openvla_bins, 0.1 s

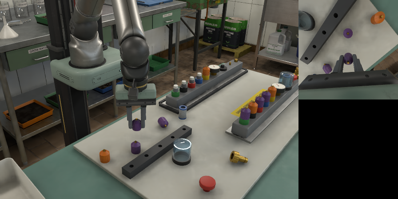R -37 71 873, 0 88 48, -100 4 -6, 26. Camera 542, 0 -88 -48

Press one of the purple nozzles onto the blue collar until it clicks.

137 112 131 128 128 128 0
